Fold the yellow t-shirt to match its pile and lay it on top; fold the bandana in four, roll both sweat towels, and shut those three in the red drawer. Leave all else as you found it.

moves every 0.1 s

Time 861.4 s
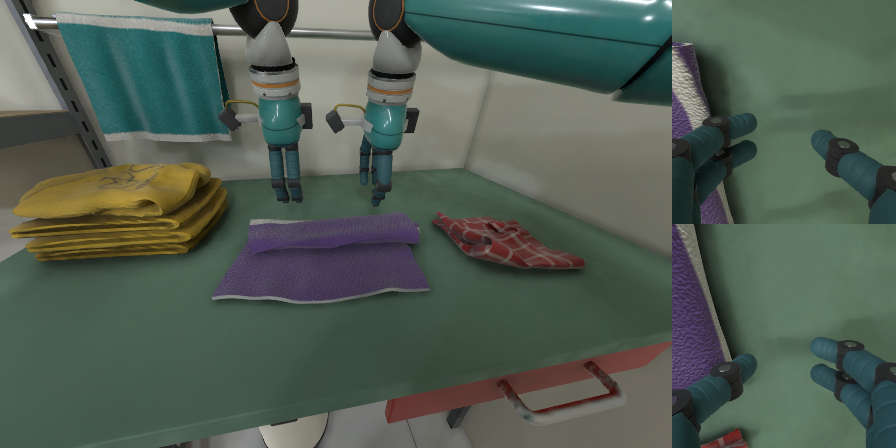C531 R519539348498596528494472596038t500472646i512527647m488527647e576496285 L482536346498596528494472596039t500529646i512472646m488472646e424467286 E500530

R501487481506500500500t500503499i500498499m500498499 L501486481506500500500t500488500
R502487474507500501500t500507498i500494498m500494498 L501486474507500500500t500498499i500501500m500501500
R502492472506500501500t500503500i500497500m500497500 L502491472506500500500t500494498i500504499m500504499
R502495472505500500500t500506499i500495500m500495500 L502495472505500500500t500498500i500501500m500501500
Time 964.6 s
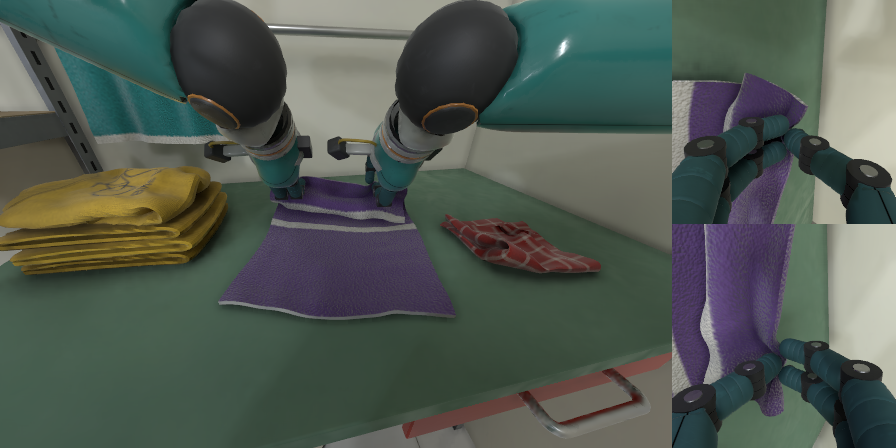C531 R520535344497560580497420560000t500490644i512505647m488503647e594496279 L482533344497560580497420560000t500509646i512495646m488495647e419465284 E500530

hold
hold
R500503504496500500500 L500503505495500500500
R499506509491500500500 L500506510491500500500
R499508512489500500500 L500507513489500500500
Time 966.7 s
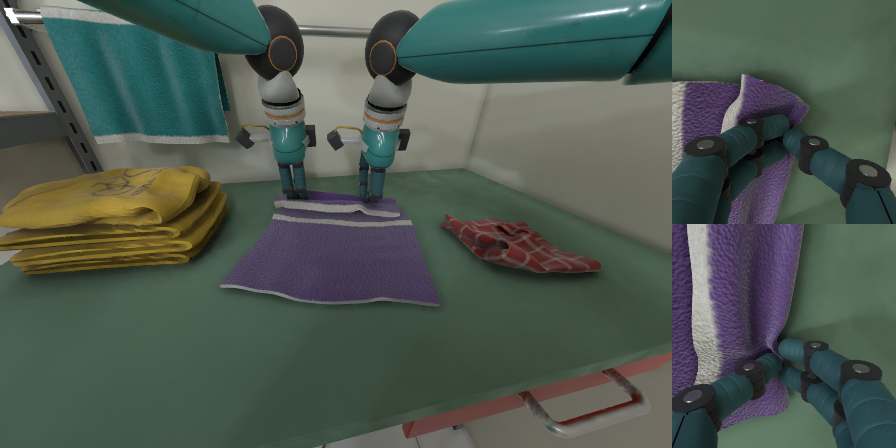C531 R520546358498593536496464593000t500489645i512504647m488502647e575488287 L482543358498593537496463593000t500508646i512495646m488494647e431468287 E500530

R500491503495500500500t500500499i500504499m500506499 L500489498494500500500t500501499i500495500m500497499
R500485500494500499500t500495501i500510500m500512500 L500484499493500500500t500507500i500491501m500492500e505491501
R500481498493500499500t500494501i500510500m500512500 L500482499493500500500t500508500i500490501m500491500e506490500
R500483496493500500500i500508501m500508501 L500484497493500500500t500507501e505492500
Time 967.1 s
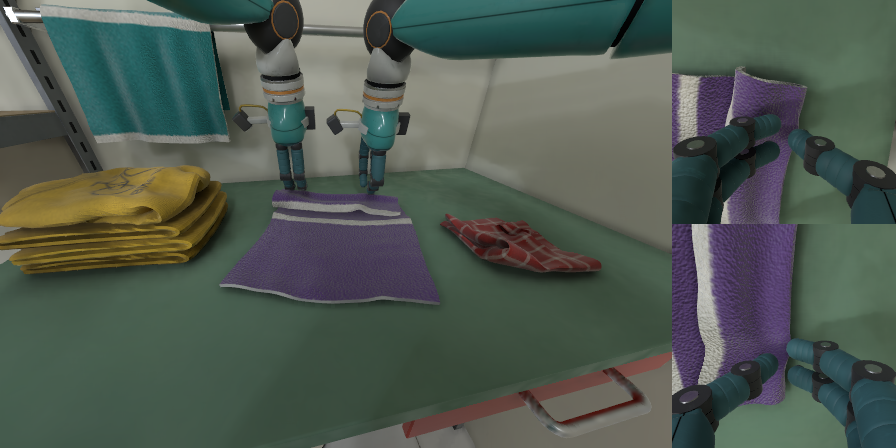C531 R520540358499596527496473596009t500486645i512512646m488512646e572484289 L481537357499596527496473596008t500513645i512488647m488488647e433464288 E500530

R501488489494500500500i500503501 L500489489494500500500t500503500i500497500m500497500e499493499
R502497480494500499500m500501500 L501497479494500500500
R501499476494500499500 L501498476494500500500
R501500475493500500500 L500499476494500500500
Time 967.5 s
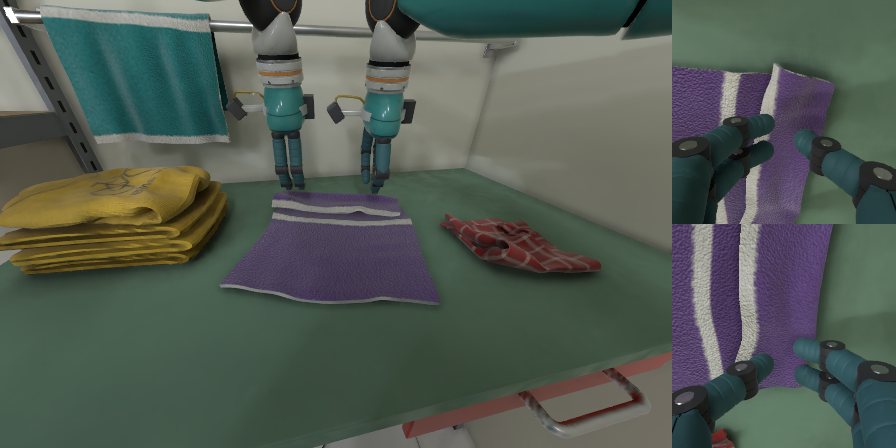C531 R520537351499598519495481598015t500484645i512515647m488515646e574483289 L482534349499598519496481598014t500516645i512485647m488485647e431462287 E500530

R501500476493500500500 L500500476494500499500
R501500477494500500500 L500500476493500499500
R500502479495500500500 L501502479494500500500
R501505482495500500500e506501498 L501505483495500500500
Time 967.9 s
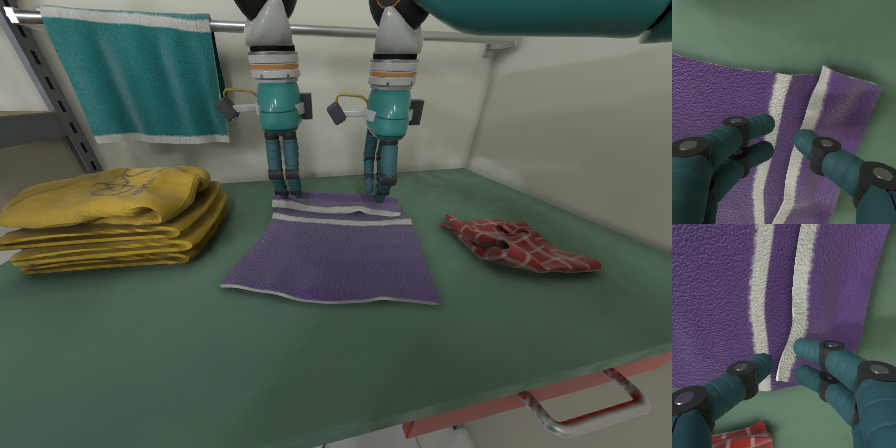C531 R520537341499599510495490599015t500484645i512515647m488515646e578484288 L482535339500600510496490599014t500516645i512485647m488485647e427461286 E500530

R501504490 L501504490
hold
R500501499
hold
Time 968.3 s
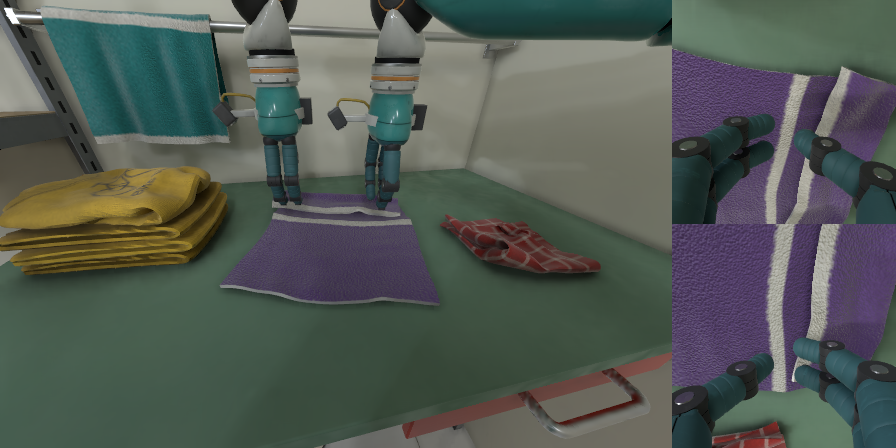C531 R520539338499600507495493600015t500484645i512515647m488515646e579485287 L482536336500600507496493600014t500516645i512485647m488485647e426462286 E500530

R500501500 L500501501
R500507500 L500507504
R500513499 L500513508
R500516499 L499516510
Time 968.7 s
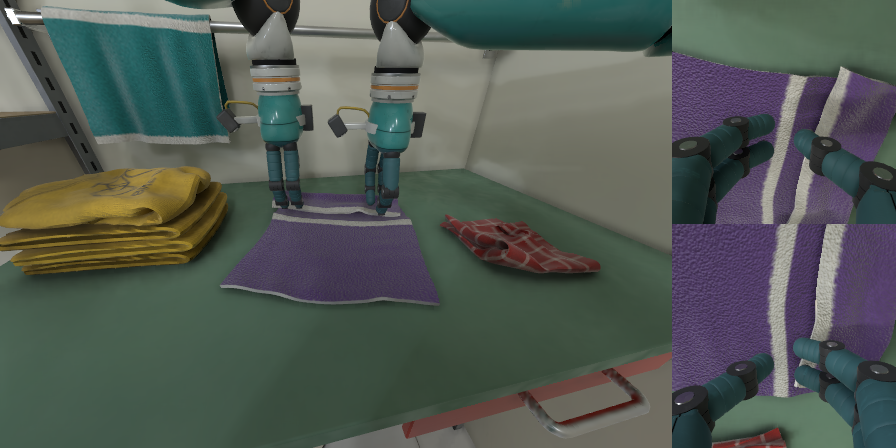C531 R521542338499600507495493600015t500484645i512515647m488515646e579486287 L482539338500600507496493600014t500516645i512485647m488485647e428464287 E500530

R499515499 L499516510e509508502
R499514499 L500515506e508507502
R500511500 L500512502e504506501
R501507500 L500508500e501505501
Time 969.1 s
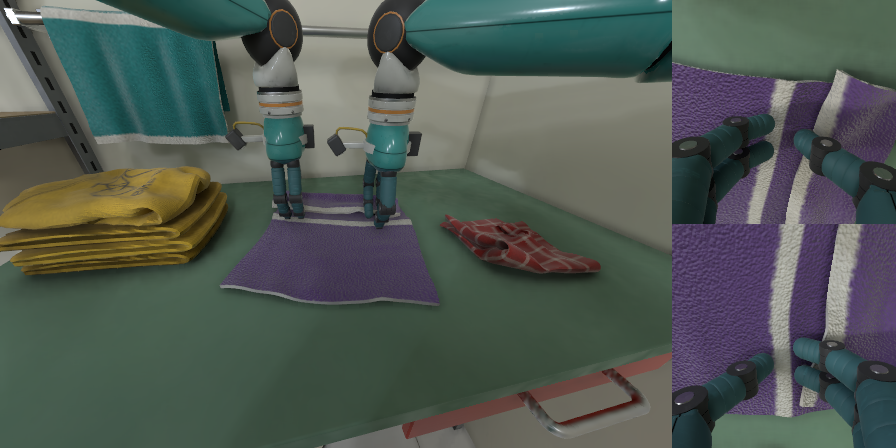C531 R520548337499600507495493600015t500484645i512515647m488515646e578489286 L482545341500600507496493600014t500516645i512485647m488485647e430468287 E500530

hold
L500501500
Rt500500501
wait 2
L500499501
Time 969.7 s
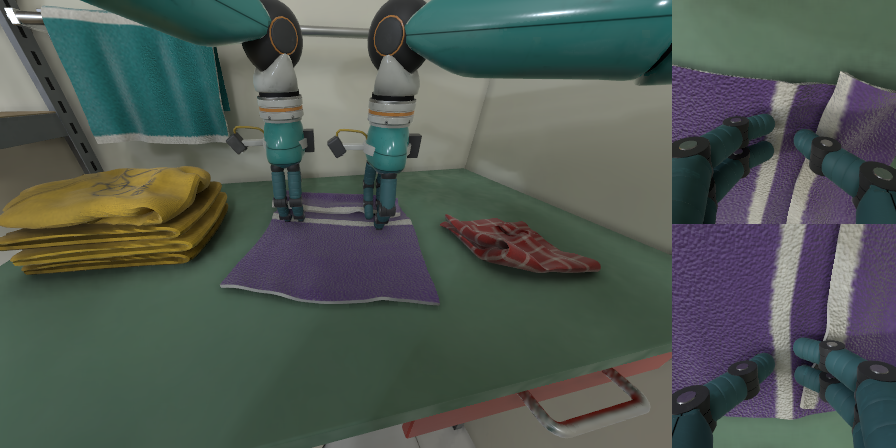C531 R520548337499600507495493600014t500484645i512515647m488515646e579489286 L482546341500600507496493600014t500516645i512485647m488485647e430468287 E500530

hold
hold
hold
R500501509499501499500t500490500i500508499m500508500 L500500509499500500500t500508500i500491500m500491500
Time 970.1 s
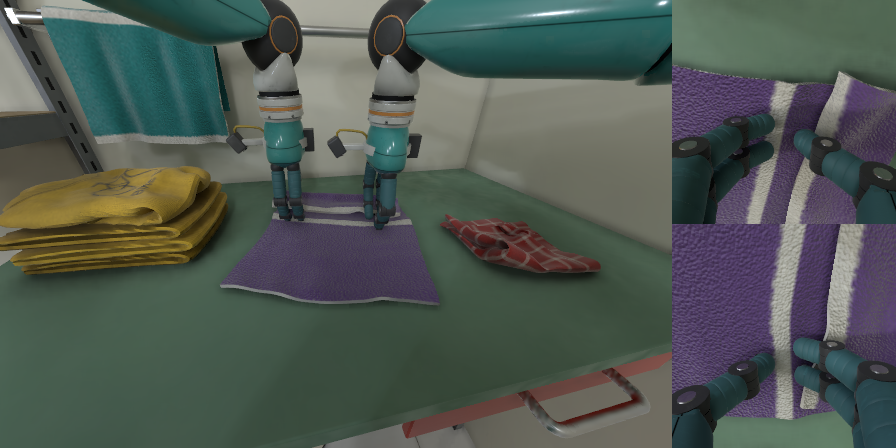C531 R520548338499600507495493600014t500484646i512515647m488516646e579489286 L482545342500600507496493600015t500517645i512485647m488485647e430468287 E500530

R500501517498501499500t500479500i500516500m500516500 L499500517498500500500t500517500i500483500m500483500
R499501522498500500500t500468498i500522500m500523500 L499500522498500500500t500523500i500477500m500478500
R499501524t500462496i500526500m500527500 L499500524499500500500t500526500i500474500m500474500
R499501524499500500500t500459494i500528500m500528500 L499500523499500501500t500527500i500473500m500472500
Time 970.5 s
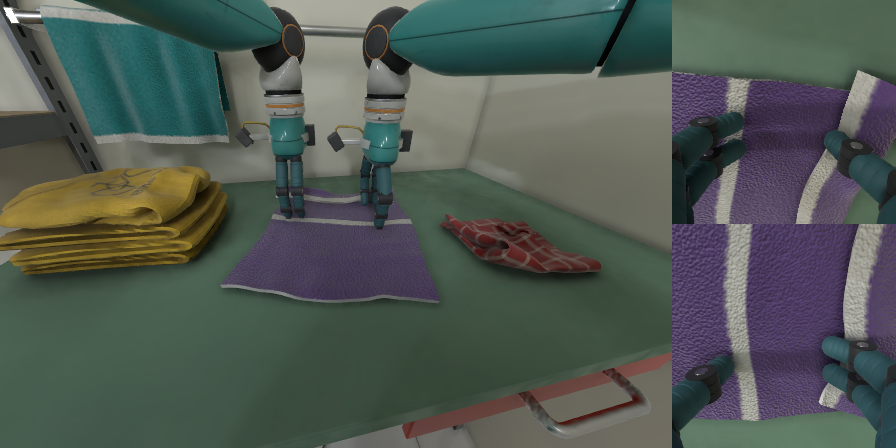C531 R520548347500600504496496600077t500447644i512541647m488542647e570487288 L482545351500600504496496600069t500544646i512458647m488458647e439472288 E500530

R499500522t500460492i500529500m500524500 L499501521499500501500t500526500i500472500m500474500
R499499514t500461488i500530499m500531499 L499500513t500527499i500474499m500472499
Rt500490501i500520499m500521499 Li500485500m500481499
Rt500509508m500511499 Lt500509500i500490499
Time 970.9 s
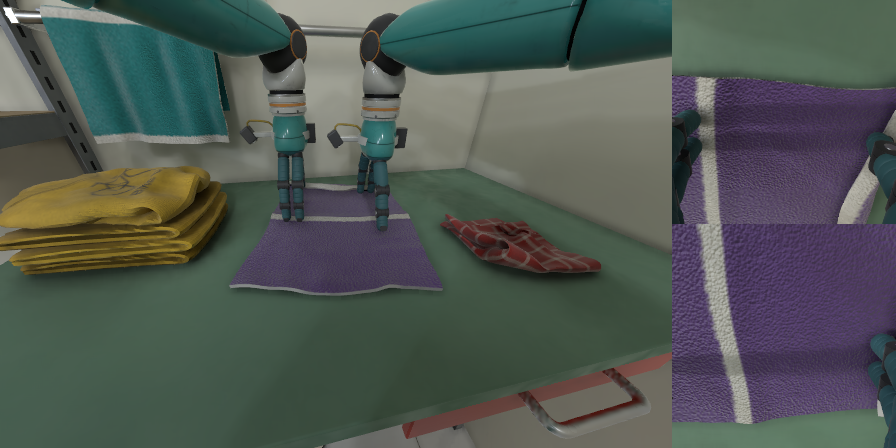C531 R520548352500600504496496600126t500411638i512574647m488574646e563485289 L481545356500600504496496600126t500574645i512429647m488427647e448474288 E500530

Rm500501500
Rt500510505 Lt500501500
L500501500
Rt500504501i500499500
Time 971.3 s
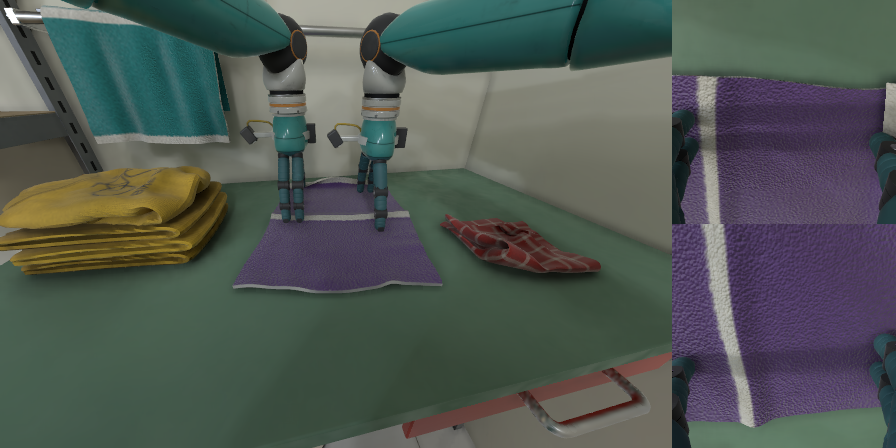C531 R520548352500600504496496600126t500423645i512575647m488574647e563485289 L481545356500600504496496600126t500575646i512426646m488426647e448474288 E500530

Rt500504501
hold
Rt500503501
hold
R500500501t500504501i500498500m500497500 Lt500497500i500503500m500503500
R500498501t500512500i500489500m500489500 L500498504501500500500t500489500i500511500m500511500
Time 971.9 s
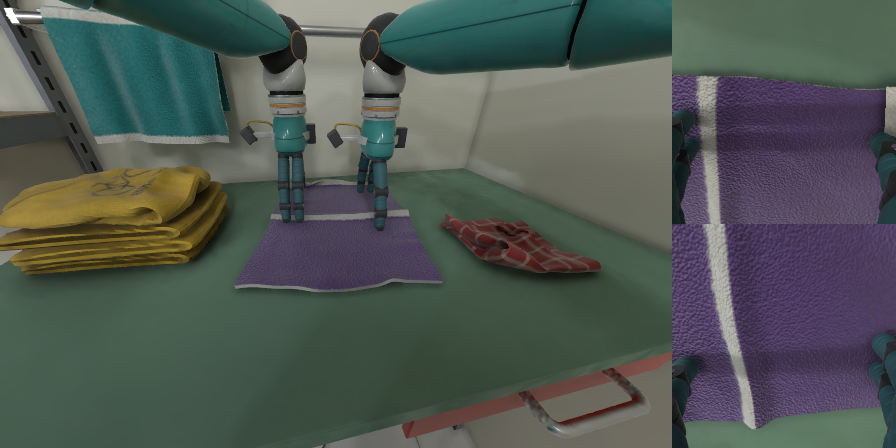C531 R520548352500600504496496600126t500426645i512573647m488573647e563485289 L481545356500600504496496600126t500574646i512427647m488427647e448474288 E500530

R500495500502500500500t500513500i500488500m500488500 L500496508503500500500t500488500i500512500m500512500
R500490499t500510500i500489500m500489500 L500493510505500500500t500490500i500511500m500511500
R500487498501500500500t500507500i500489500m500489500 L500490510505500500500t500492500i500511500m500511500
R500485498501500500500t500505500i500489500m500489500 L500485506t500494500i500511500m500511500
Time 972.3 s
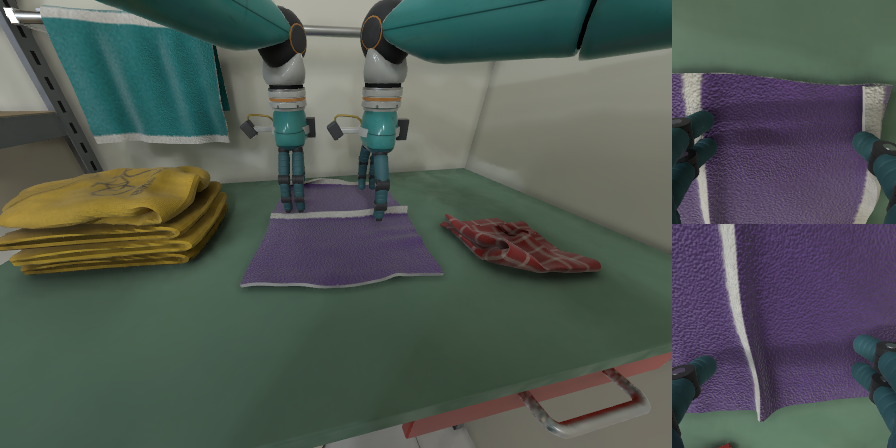C531 R520544351500600506496494600101t500440646i512558647m488558647e565484289 L481542360499600510496490599101t500561646i512442647m488442647e448473288 E500530

R500485498t500505500i500489500m500489500 L500482500501500500500t500495500i500511500m500511500
R501485498501500500500t500506500i500489500m500489500 L500481497t500494500i500511500m500511500
R501486497t500507500i500489500m500489500 L500482496t500493500i500512500m500511500
R501490491t500508500i500489500m500489500 L501487489t500492500i500511500m500511500e484485500
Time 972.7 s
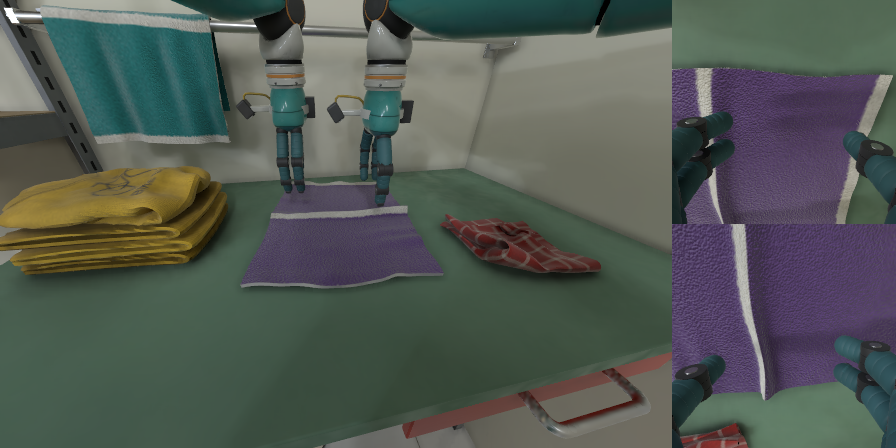C531 R520537350500600507496493600080t500447646i512544647m488544647e568481289 L481534359499599511496489599080t500553646i512456647m488456647e445468289 E500530

R500495483t500509500i500496500m500495500e517499499 L501494479499500500500t500491500i500505500m500504500e475485499
R501499479t500509500i500496500m500496500 L500497473t500491500i500504500m500504500e472487498
R501499478t500509500 L501498472t500491500e475490497
R501499478t500498500i500497500m500497500 L501498472499500499500t500502500e478491497
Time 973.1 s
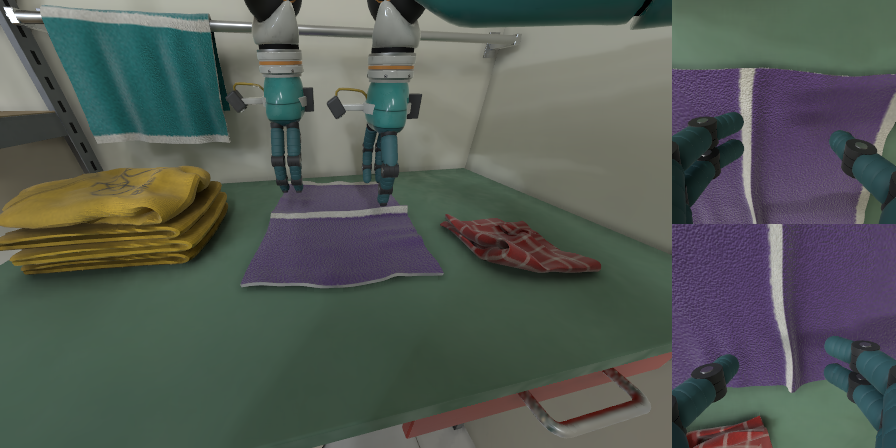C531 R520535342500600507496493600063t500458646i512538647m488538647e576482288 L482532348499599510496490599063t500542646i512462647m488462647e433462288 E500530

R501499479t500501500i500499500m500499500 L501499472498500499500t500496499i500506499m500506499
R501500479t500502499i500498499m500498499 L501499472498500500500t500500499i500501500m500501500
R501499479t500508499i500496499m500496499 L501498472t500494499i500502499m500503499
R501499478t500501500i500501500m500501500 L501498472498500500500t500497500i500497500m500498500
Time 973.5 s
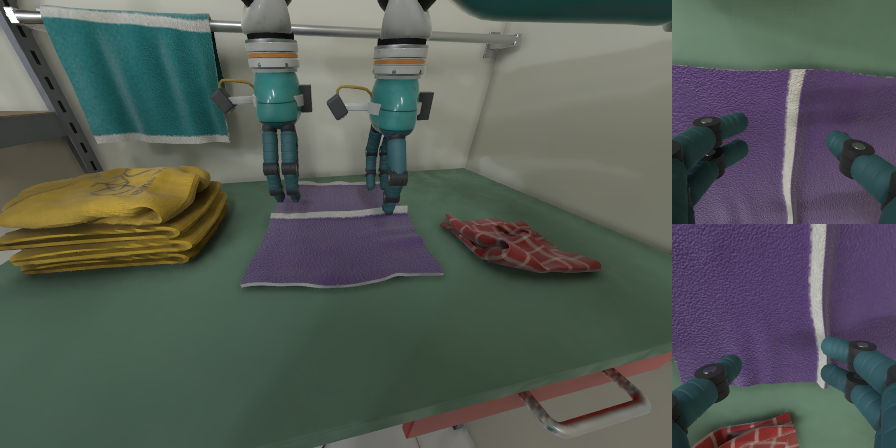C531 R521535333500600507496493600058t500461645i512535646m488535646e582484287 L482532336499600509496491600058t500540645i512465646m488465647e425459286 E500530

R501499479t500501500m500502500 L501498473i500498500
R501499487 L501499482
R500500495i500501500
hold
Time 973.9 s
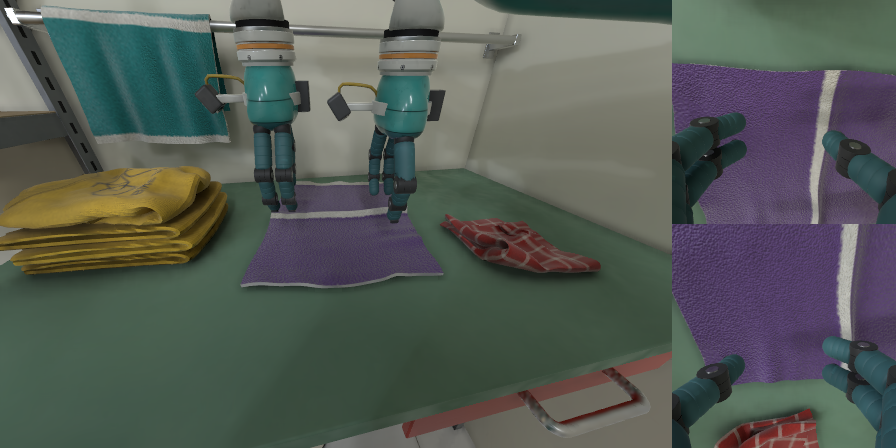C531 R521534327500600507496493600058t500462645i512537647m488537646e585485286 L483531328499600508495492600057t500538645i512464646m488464647e422457285 E500530

hold
L500500499
L500500499
R500499500
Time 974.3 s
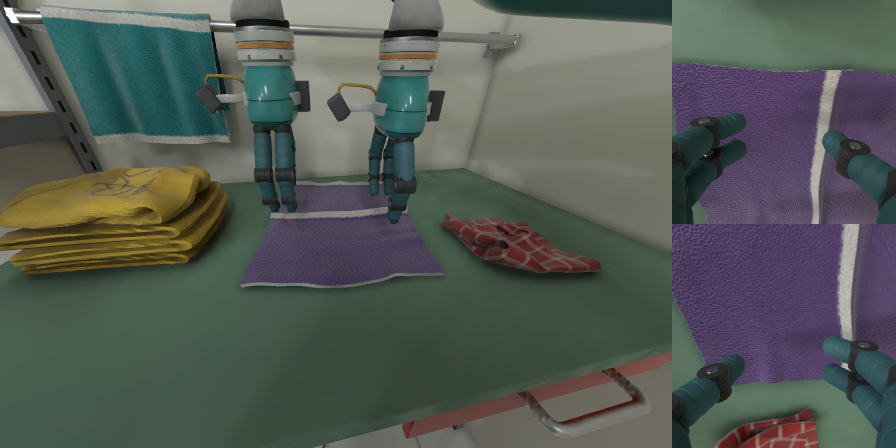C531 R521535327500600507496493600059t500462645i512537647m488537646e585485286 L483531328500600507496493600057t500538645i512464646m488464647e422457285 E500530

hold
hold
hold
B493500502
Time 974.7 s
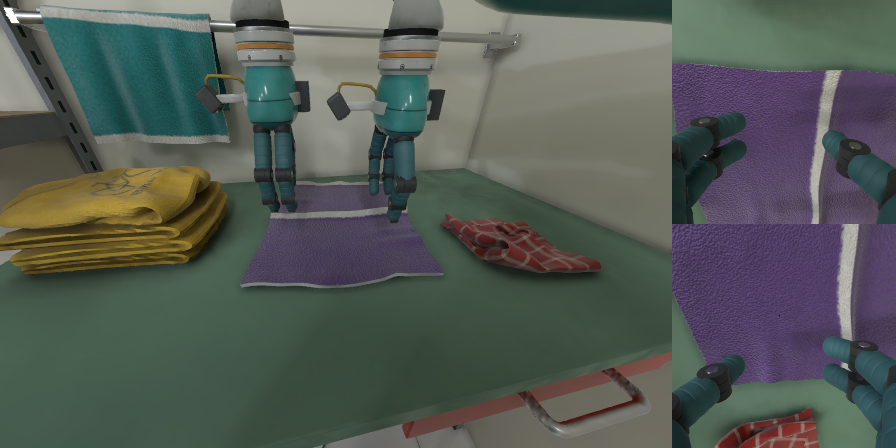C531 R521534327500600507496493600059t500462645i512537647m488537646e585484286 L483532328500600507496493600057t500538645i512464646m488464647e422457285 E500530

B479499505
B465498507
B459497508
B464498508
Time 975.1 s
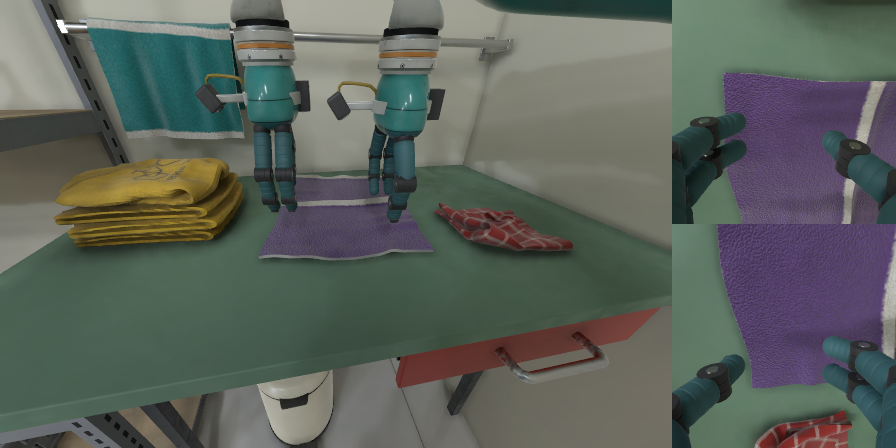C530 R521534327500600507496493600059t500462645i512537647m488537646e585485289 L483531328500600508496492600057t500538645i512464646m488464647e422458288 E500530

B478499505
hold
hold
hold
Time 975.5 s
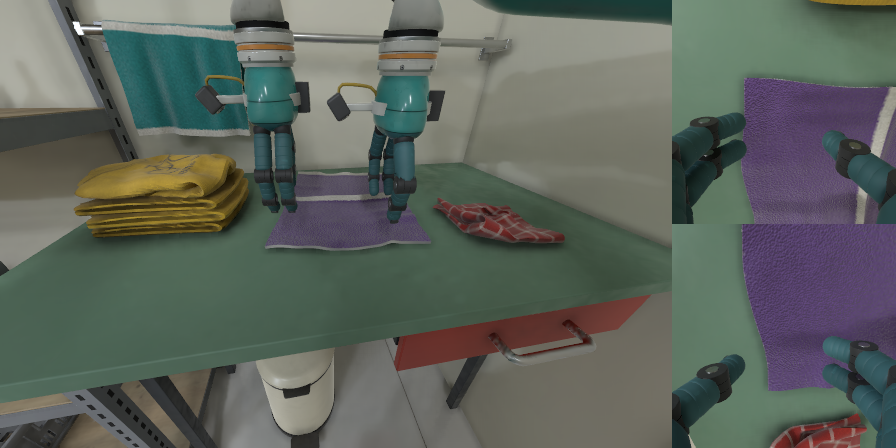C531 R521535327500600507496493600059t500462645i512537647m488537646e585484285 L483532328499600507496493600057t500538645i512464646m488464647e422457284 E500530

hold
hold
hold
hold
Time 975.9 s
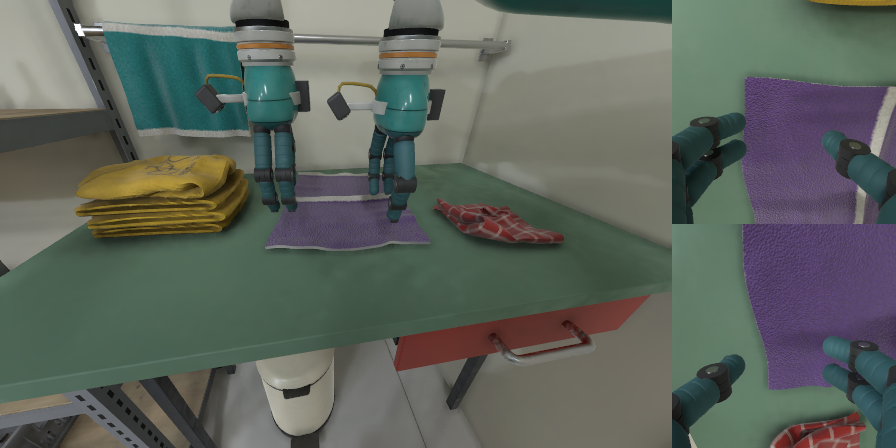C531 R521534327500600507496493600059t500462645i512537647m488537646e585484286 L483531328500600507496493600057t500538645i512464646m488464647e422457285 E500530

R502505504499500500500t500504500i500496500m500496500 L503505500499500500500t500496500i500504500m500504500
R505509506498500500500t500505500i500495500m500495500 L506509499498500500500t500495500i500505500m500505500
R506511507498500500500t500505500i500495500m500495500 L507512499498500500500t500495500i500505500m500505500
R506511507498499500500t500504500i500496500m500495500 L506513499498499500500t500499500i500501500m500501500
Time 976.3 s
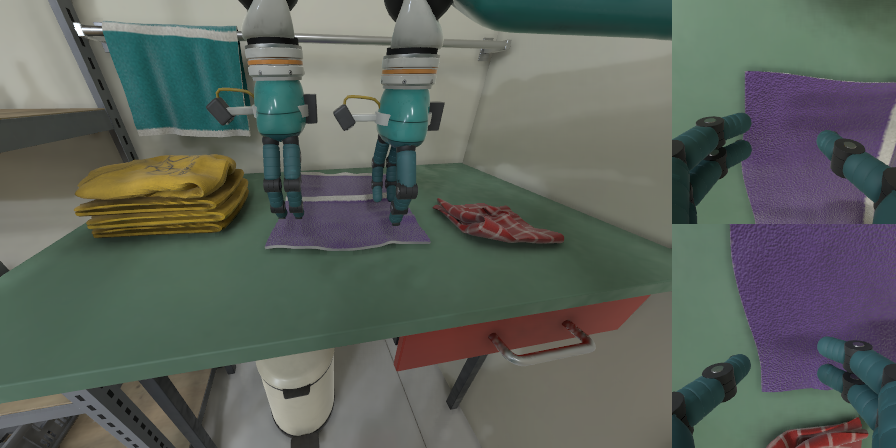C531 R523538329500600504496496600049t500466645i512533647m488533646e585486286 L485535328499600505495495600048t500533645i512468646m488468647e424460286 E500530

R505511507497499500500t500503500m500498500 L505513499497499500500t500495499i500504499m500504499
R504512506497500500500i500498500m500498500 L504513499496500499500t500498500i500501500m500502500
R502513504498500500500t500503500i500497500m500498500 L503513500t500494499i500504499m500505499
R501514501t500501500i500499500m500499500 L502515500499500500500t500499500i500501500m500501500
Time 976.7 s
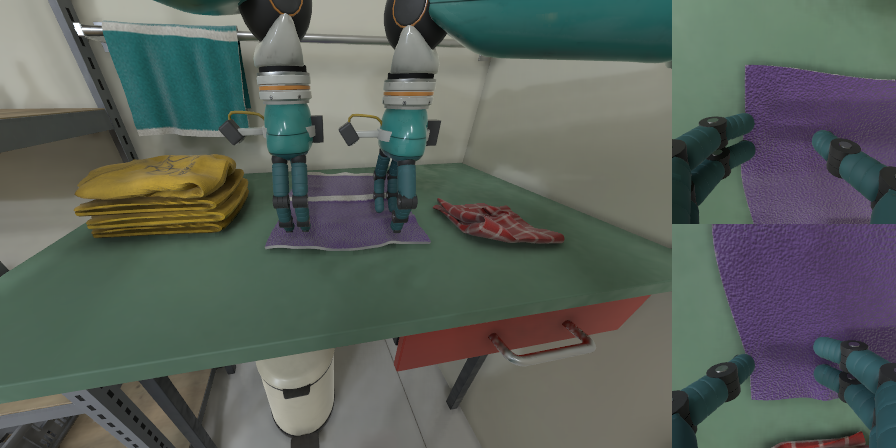C531 R524544331500600500495500600043t500469645i512530647m488530646e583488286 L487541327500600500495500600041t500529645i512471646m488471646e427464286 E500530

R500514500499500500500 L500515500t500501501i500500501m500499501
R500513500t500499500 L500513500t500502501i500499501
R500508500 L500508500m500499500
R500503500
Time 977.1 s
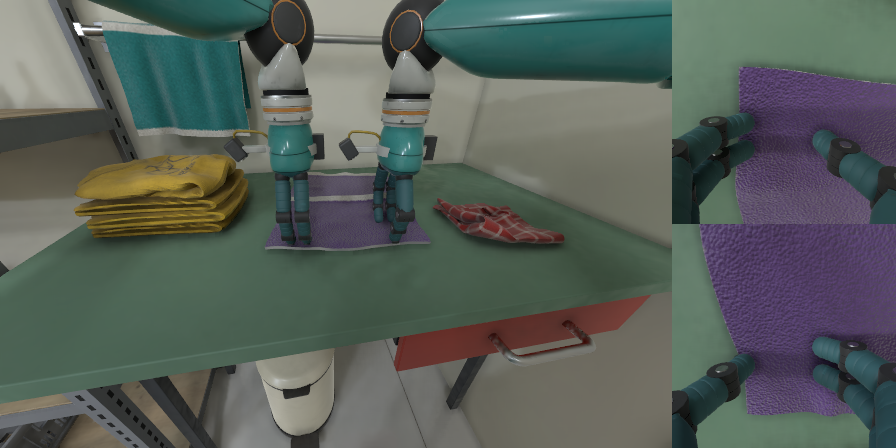C531 R525548331500600500495500600044t500469645i512529647m488530646e583490285 L487546327500600500495500600044t500531646i512470647m488470647e428468287 E500530

hold
Ri500501500
hold
R500502500 L500502500499500500500
R500503500 L500503500498500500500
hold
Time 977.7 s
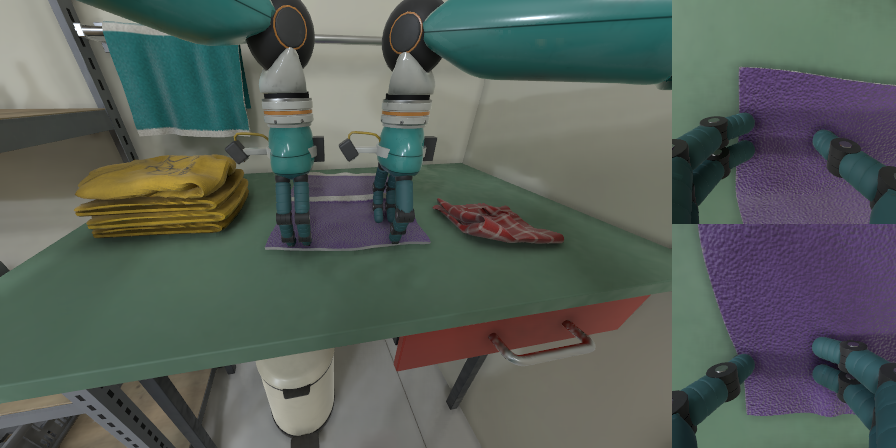C531 R524548332500600500495500600044t500469645i512529646m488530646e583490285 L487547327500600499495501600044t500531646i512470647m488470646e428468287 E500530

Ri500502500m500501501
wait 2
Ri500502501 L500502501
L500503501
Lt500501500
hold
Rt500500501
Lt500501500
Rt500504500i500497500m500496500 Lt500496500i500504500m500504500
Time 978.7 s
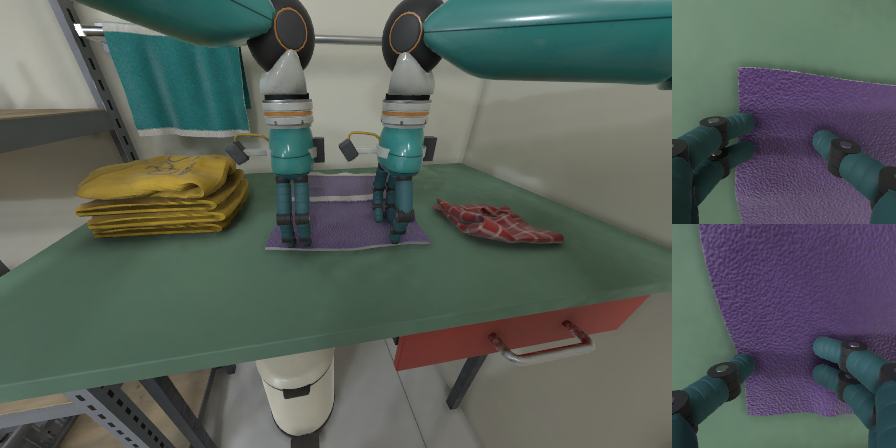C531 R524548332500600500495500600044t500469646i512530646m488530647e583490285 L487547327500600499495501600044t500531645i512470647m488470646e428469287 E500530

R500503501t500506500i500495500m500495500 L500502502t500495500i500505500
R500503502m500495500 L500503503501500500500m500504500
R500503503t500506500i500495500m500495500 L500503503t500495500i500505500m500504500
R500503503t500506500i500495500m500495500 L500503503501500500500t500495500i500505500m500504500
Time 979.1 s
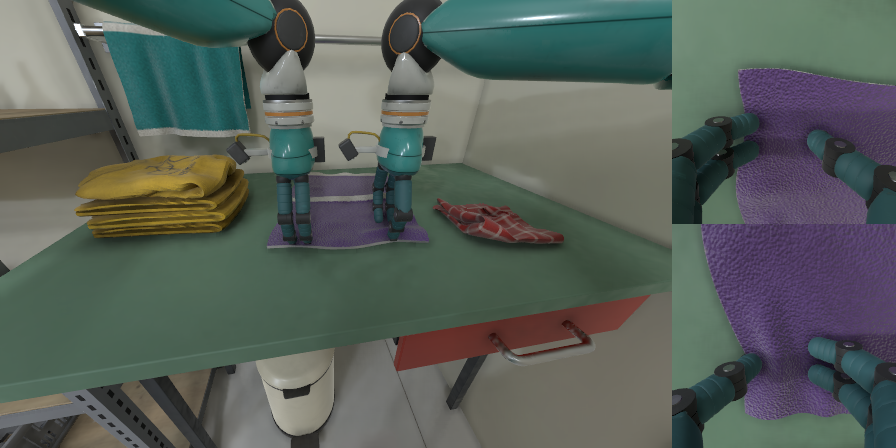C531 R524548333500600500495500600033t500475646i512525646m488525647e582490285 L487547328500600500495501600035t500526645i512474646m488474646e428469287 E500530

R500503503t500506500m500495500 L500503503i500505500m500504500
R500503503t500506500i500496500m500495500 L499503504t500495500i500505500m500504500
R500502503t500505500i500496500m500495500 L499503504t500496500i500504500m500504500
R500502503t500505500i500496501 L499503504t500496500i500504500m500504500
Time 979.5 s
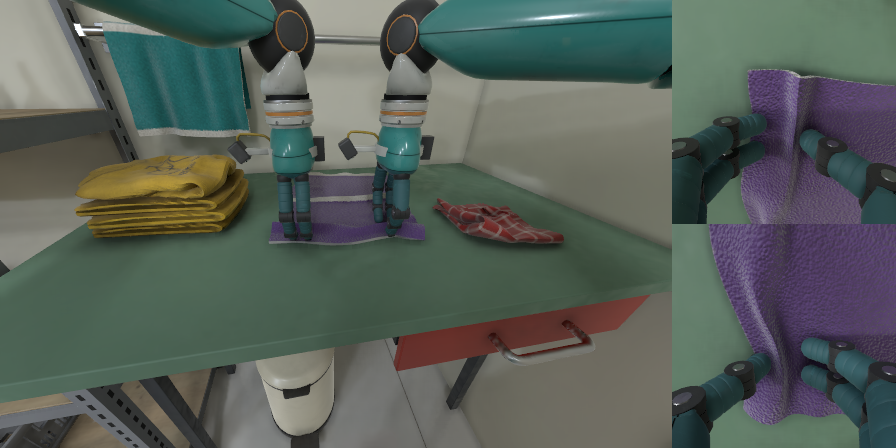C531 R524548334500600500495500600021t500482646i512520646m488520646e581490286 L487547330500600500495500600024t500520645i512479646m488479646e429469287 E500530

R500503503t500505500i500496501m500496501 L499503503t500496500i500504500m500504500
R500503504t500505500i500496500m500496500 L500503503t500496501i500504501
R500503504t500505500i500495500m500496500 L500503504t500496501m500503501
R500503503t500505500i500495500m500496500 L499503504t500496500i500504500m500503500
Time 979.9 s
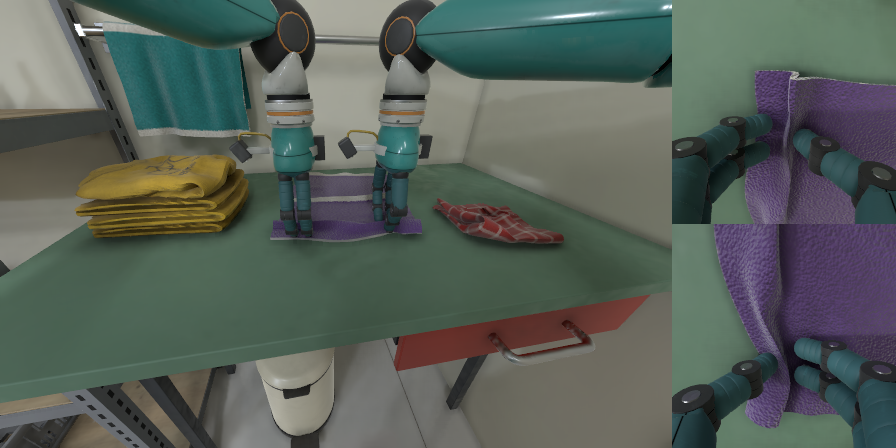C531 R524548335500600500495500600011t500487646i512515646m488515646e580490286 L487547331500600500495500600015t500515646i512483647m488482646e430469287 E500530

R500503503t500506499m500496500 L499503503t500495500i500505500m500504500
R500503503t500501499i500495500m500496500 L499503503t500495500i500505500m500505500
Rt500501499i500495500m500495500 Lt500495500i500505500
Ri500495500m500495500 Lt500494500i500505500m500505500
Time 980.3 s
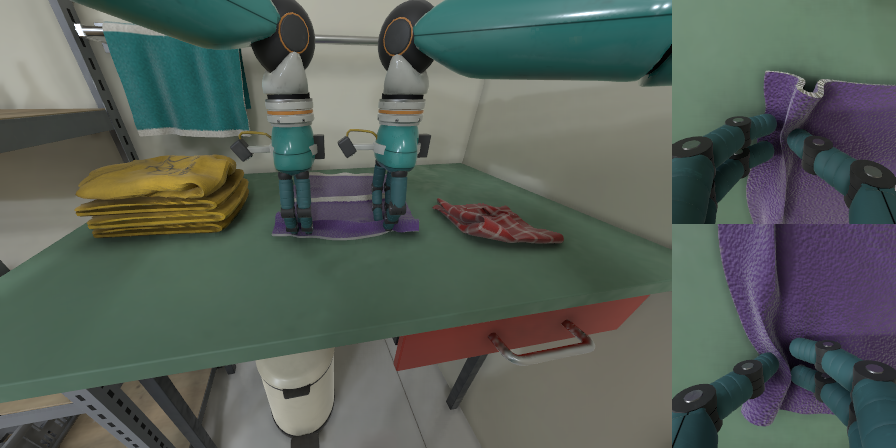C531 R524548336500600500495500600008t500487646i512512647m488512647e579489286 L487547332500600500495500600008t500511646i512486647m488485647e430469287 E500530

Ri500494500m500495500 Lt500496500i500506500m500505500
Rt500502499i500493499m500494499 Lt500499499i500507499m500506499
Ri500498499m500493499 Li500502499m500506500
Rt500502499m500493499 Lm500506500
